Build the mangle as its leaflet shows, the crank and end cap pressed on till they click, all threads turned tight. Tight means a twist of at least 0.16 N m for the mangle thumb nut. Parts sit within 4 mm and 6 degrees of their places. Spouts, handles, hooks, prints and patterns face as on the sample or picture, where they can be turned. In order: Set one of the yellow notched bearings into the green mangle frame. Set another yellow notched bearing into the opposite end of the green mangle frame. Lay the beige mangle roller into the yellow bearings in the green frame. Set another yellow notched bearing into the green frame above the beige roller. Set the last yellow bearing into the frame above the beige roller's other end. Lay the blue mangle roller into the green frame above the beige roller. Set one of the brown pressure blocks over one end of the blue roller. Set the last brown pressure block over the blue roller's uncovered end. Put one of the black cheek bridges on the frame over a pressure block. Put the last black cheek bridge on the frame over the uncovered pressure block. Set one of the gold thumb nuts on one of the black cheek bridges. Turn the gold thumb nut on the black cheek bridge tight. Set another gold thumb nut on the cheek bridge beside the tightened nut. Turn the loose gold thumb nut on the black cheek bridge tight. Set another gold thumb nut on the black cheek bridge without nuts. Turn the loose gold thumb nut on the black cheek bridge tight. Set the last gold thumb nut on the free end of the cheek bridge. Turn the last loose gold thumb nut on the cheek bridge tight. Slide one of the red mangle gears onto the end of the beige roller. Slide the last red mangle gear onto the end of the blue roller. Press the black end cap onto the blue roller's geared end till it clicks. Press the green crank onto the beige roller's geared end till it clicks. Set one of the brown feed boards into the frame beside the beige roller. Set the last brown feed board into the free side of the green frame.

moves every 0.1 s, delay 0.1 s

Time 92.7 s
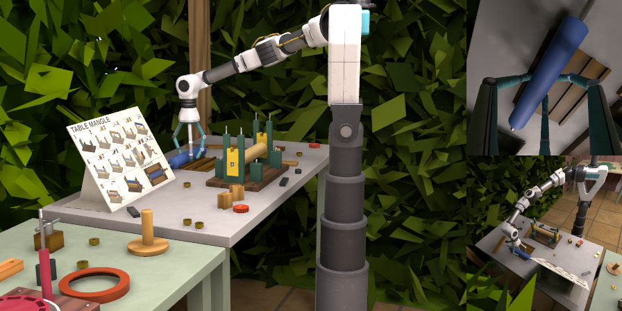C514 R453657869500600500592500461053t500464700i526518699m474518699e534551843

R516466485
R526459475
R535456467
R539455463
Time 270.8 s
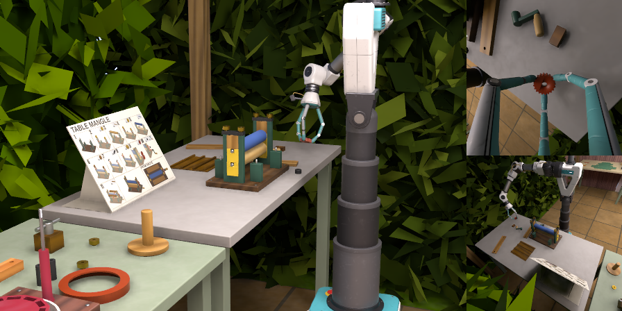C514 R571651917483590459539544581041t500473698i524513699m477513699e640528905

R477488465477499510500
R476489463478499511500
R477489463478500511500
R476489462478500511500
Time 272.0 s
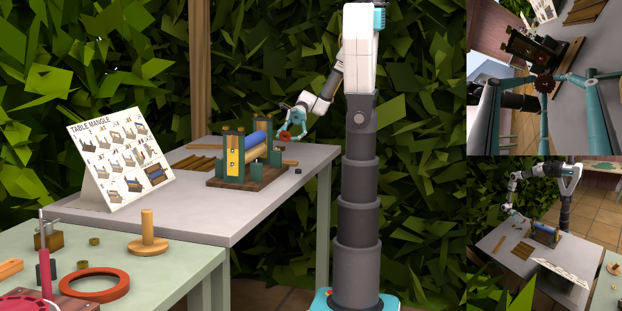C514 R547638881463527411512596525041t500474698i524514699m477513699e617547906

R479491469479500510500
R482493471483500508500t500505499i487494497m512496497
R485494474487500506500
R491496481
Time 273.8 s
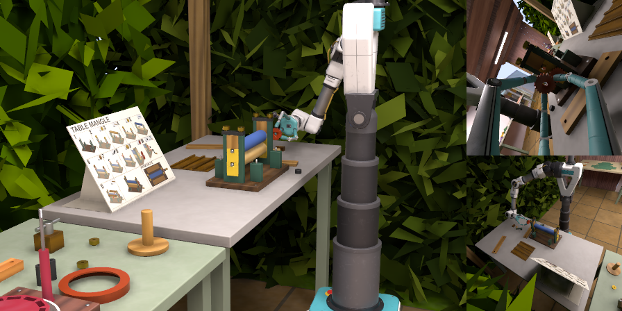C514 R539634868461501408501600501041t500475698i524514699m477513699e609558903

R482490486500500501500m513497497
R478489482
R480491480
R486493481i487495497m513496497
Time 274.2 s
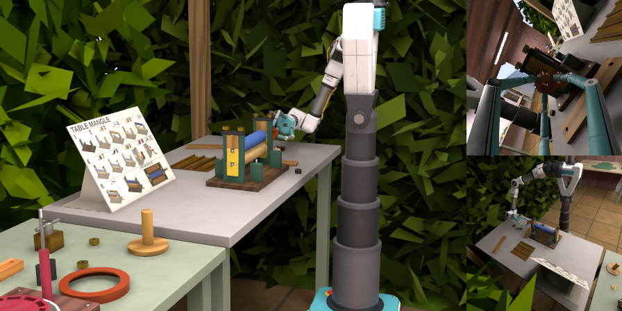C514 R533632864462501408500600501041t500475698i525514699m477514699e608556903

R492496484t500504500
R495497487
R496498489i486495496e494501500
R497499490t500504499
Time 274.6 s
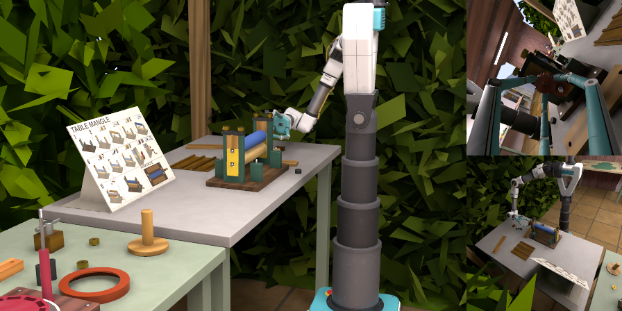C514 R530631859461501408500600501041t500475699i525515699m477514699e608556904

hold
hold
hold
hold
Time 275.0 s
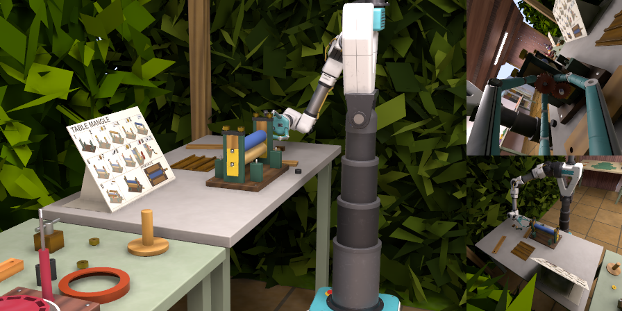C514 R529631858461501408500600501041t500475699i524515699m477514699e607556904

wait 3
Rt500503499
hold
hold
R499499495i486496496
R498499491
R496498488
R496498487
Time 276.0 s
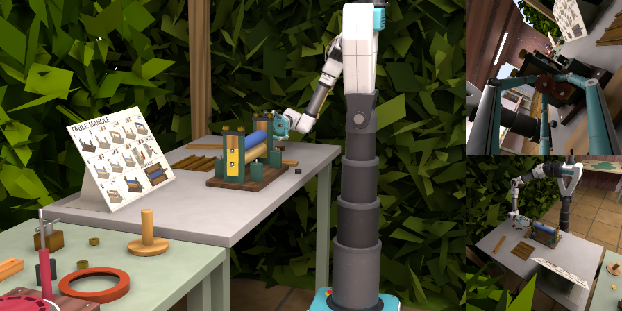C514 R529631856461501408500600501041t500475699i524515699m477514699e607556904

hold
hold
R500499497
hold
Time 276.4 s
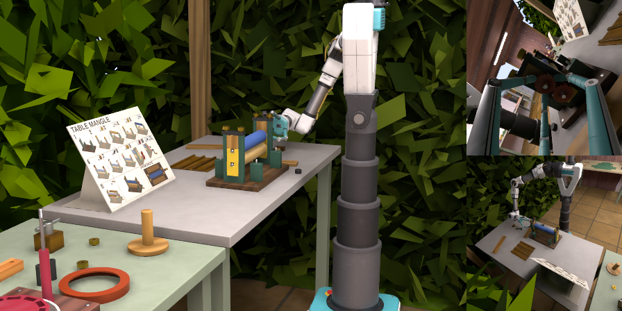C514 R528631854461501408500600501041t500475699i524515699m477514699e607556904

hold
Rt500502500i493498499m507498499
Rt500501500i500500501m500500501
Rt500499500i501501500m499501500
Rt500498500i501501500m499501500
Rt500497500i501501499m498501499
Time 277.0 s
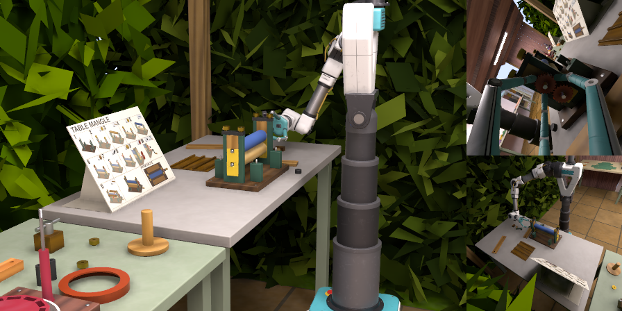C514 R528631854461501408500600501044t500474699i526516700m476515700e607556904

Rt500497500i502501500
Rm498501500
Rt500498500i501500500
Rt500498500m498500500
Rt500498500
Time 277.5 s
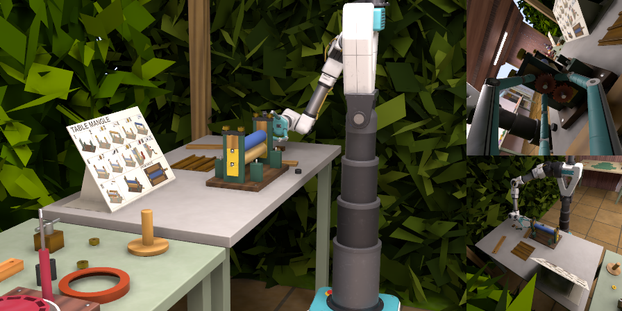C514 R528631854461501408500600501051t500469699i528516699m472516699e607556904

Rm499500500
Rt500499500
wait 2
R503498505
R506498511t500501500i498499500m502499500
R513498521503500499500t500504500i496498500m504498500
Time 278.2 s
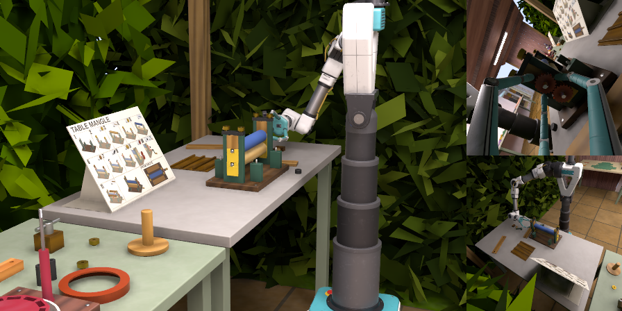C514 R528631856461501408500600501051t500468699i527516699m472516699e607556904

R518498525506500497500
R519497517512501494500t500503500i497498500m504498500
R518497502517500492500
R515497488521500491500t500505499i493495498m507496498
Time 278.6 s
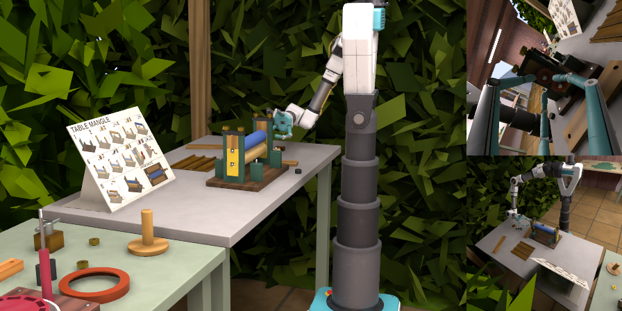C514 R534632862461513409505599511041t500472699i523514699m477513699e614549906

R513497482522500490500t500499500i500499500m500499500
R513498479523500489500t500503500i495497499m505497499
R513499477523500489500t500499501i503502501m497502501
R514500475523500490500
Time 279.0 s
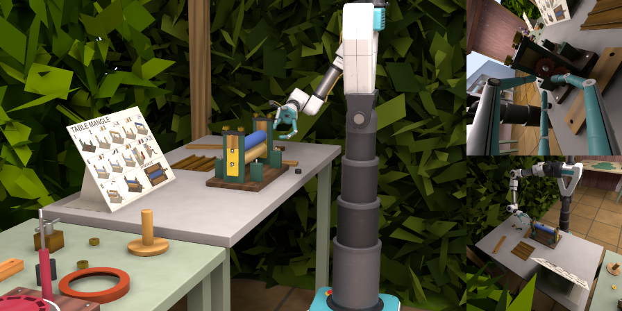C514 R538633856465540415517592536034t500475699i520511698m481511698e626538907

R515502473523500490500i503502501
R517505469522500490500
R519507466522500490500
R519507465522500490500
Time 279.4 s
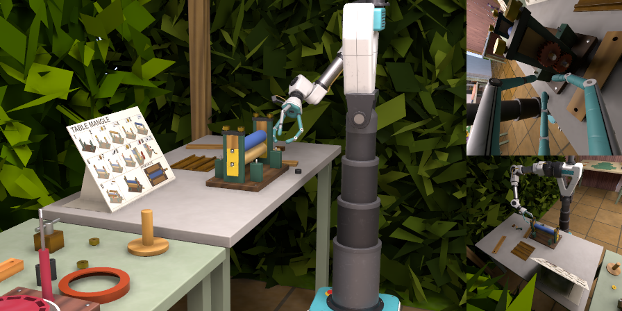C514 R544637848470563429526577558039t500474699i523513699m478513699e634532906

R517504467523500490500
R515502470523500490500
R513500474523500490500
R512499477523500489500
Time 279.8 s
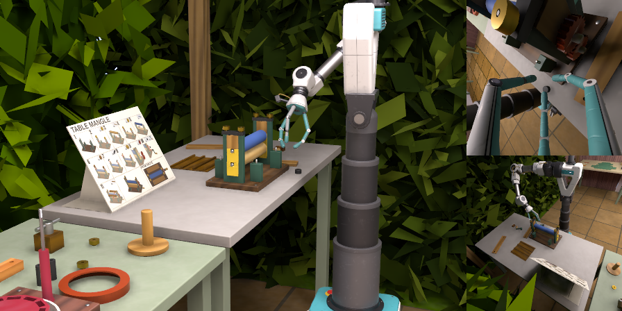C514 R550639839478582447534557575039t500474699i523513699m478513699e634530906

R510497478523501489500
R508497480523501489500e460504507
R508497481524501489500e447506506
R507501482524501490500e433508503
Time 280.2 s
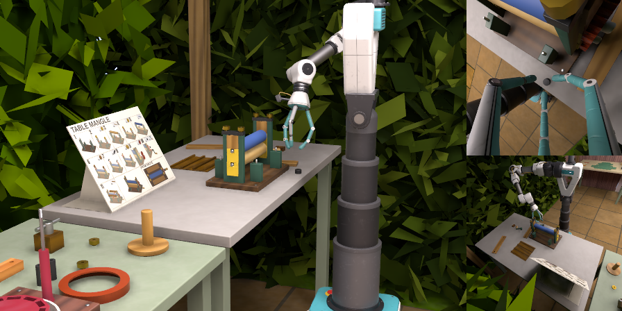C514 R554640834488595470539532586039t500474699i523513699m478513699e622532908

R507507482524501490500
R506521483521501491500
R505532485518501493500
R505536489512501495500
